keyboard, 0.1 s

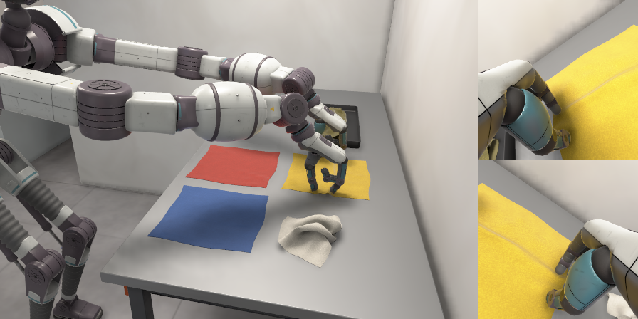R 240 554 955, -1 100 1, 97 1 -23, 17, tips 21 31 154, 23 83 155, 9 54 92. L 293 554 1167, 0 100 -1, -97 0 25, 17, tips 22 -31 153, 23 -84 155, 9 -54 93. Base. Camera 1435, 0 44 90, 100 0 0

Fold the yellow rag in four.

R> x2 index 0 -1 0 L> x6 thumb 0 -4 -2 index 1 6 -1 middle 0 0 -2
